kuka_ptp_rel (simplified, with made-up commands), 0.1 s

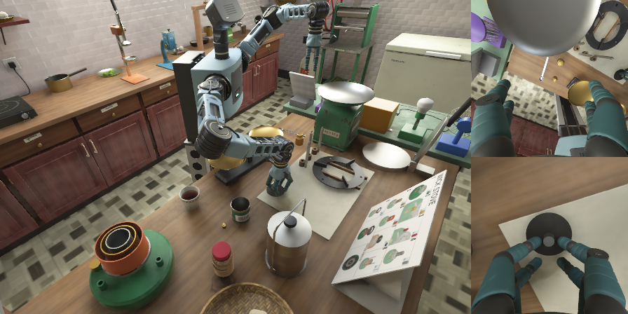R joints 86 76 -116 122 72 -66 5, 357 -302 44, 0 0 -100, 69 72 0, 23, tips 19 -19 131, 19 20 131, -19 20 131, -19 -20 131. L joints 140 41 -114 97 -53 98 -40, 435 183 418, 0 0 -100, 0 -100 0, 112, tips 19 66 131, 19 -66 131, -19 -66 131, -19 66 131. Torso joints 753. Base. Camera 405 -1081 815, -23 76 -61, 97 25 -5

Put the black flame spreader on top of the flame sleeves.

R: PTP_REL {A1 -0.06, A2 0.06, A3 0.00, A4 -0.07, A5 -0.02, A6 0.06, A7 -0.11}
R: GRIP(12.9)
R: SET_thumb({thumb_x 0.0, thumb_y 1.2, thumb_z 0.1})
R: SET_ring({ring_x 0.0, ring_y 1.0, ring_z 0.0})
